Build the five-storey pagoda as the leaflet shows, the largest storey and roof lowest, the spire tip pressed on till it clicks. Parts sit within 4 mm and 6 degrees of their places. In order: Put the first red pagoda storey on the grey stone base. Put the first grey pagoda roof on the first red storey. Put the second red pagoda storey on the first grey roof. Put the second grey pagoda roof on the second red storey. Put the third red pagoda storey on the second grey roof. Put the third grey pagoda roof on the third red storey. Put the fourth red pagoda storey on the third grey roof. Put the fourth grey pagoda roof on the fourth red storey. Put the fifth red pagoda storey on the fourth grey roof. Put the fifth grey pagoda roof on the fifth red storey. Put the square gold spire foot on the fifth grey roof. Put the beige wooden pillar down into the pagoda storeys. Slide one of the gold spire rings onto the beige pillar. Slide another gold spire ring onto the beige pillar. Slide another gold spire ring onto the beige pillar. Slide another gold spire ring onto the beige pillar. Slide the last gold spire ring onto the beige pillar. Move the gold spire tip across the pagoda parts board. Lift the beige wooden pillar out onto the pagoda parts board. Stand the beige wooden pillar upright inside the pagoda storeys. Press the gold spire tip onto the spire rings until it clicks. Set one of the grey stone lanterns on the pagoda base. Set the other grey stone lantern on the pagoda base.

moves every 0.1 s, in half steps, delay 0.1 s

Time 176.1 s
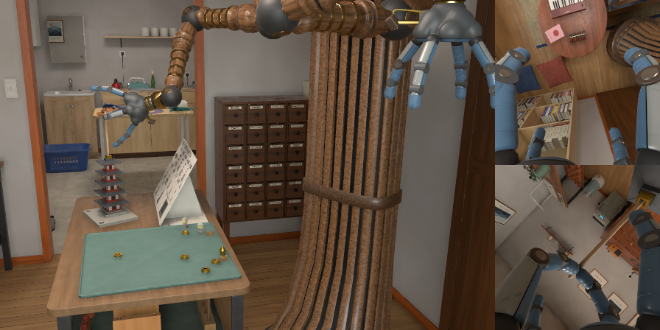C515 R360579728406533512487502401000t500490664i616500677m500510664r385500677e441484791 L598530502500600500428500569195t500610679i610500679m500390679r390500679e517488562

R496520500497500464500e497436488
R494520499495500465500e498438485
R496522500495498465500e496436482
R496518500497498469500e493438478
R496516500498500471500e493452478
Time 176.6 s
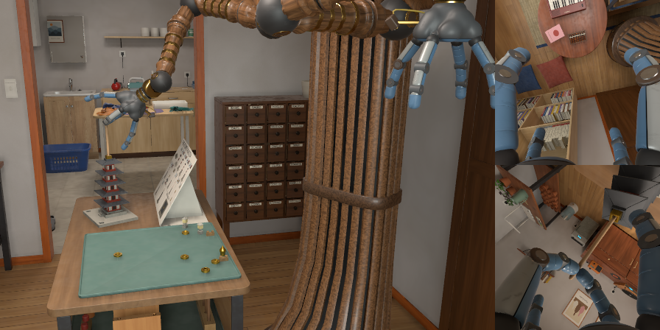C515 R360584728421560510488502401001t500490664i616500677m501510664r385500677e440468788 L598530502500600500428500569195t500610679i610500679m500390679r390500679e517488562

R496516500498500475500e500472488
R496516500497500481500e502488499
R496526500498500485500e499506503
R496540500e494526501
R497554499
